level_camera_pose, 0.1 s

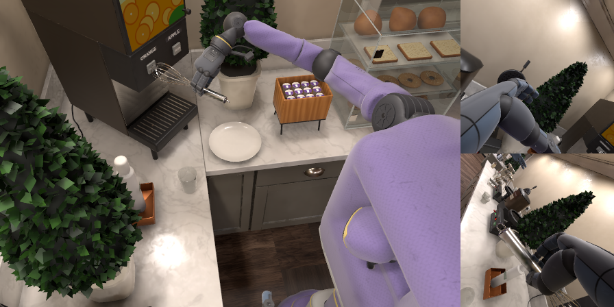R -80 678 784, -38 92 -14, -48 -32 -82, 13, tips 17 25 105, 26 54 106, 7 54 106. L 16 580 151, -33 11 94, 94 5 33, 83, tips 17 11 104, 26 -92 107, 7 -92 107. Camera 1996, 0 78 62, 100 -1 0
R480669446462592486452468418013t500500500i500500500m500500500 L504645288467511594594505533083t500500500i500500500m500500500

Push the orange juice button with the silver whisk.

R481670445462592487452468418000t502528488i500479489m500488495
